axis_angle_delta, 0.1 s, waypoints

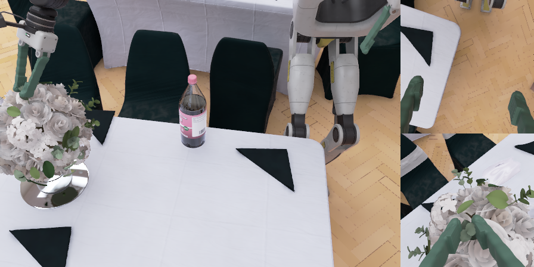R 541 -968 419, 43 -36 -83, -65 -76 -1, 15. L 433 -29 478, 0 0 -100, 0 100 0, 124. Camera 1294 -519 1049, -69 0 -72, -1 100 0

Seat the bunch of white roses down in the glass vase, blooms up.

right position: -0.4 -1.2 0.0; rotation: -0.58 0.09 -0.81 0.9; gripper: 1.1
left position: 0.0 0.1 0.0
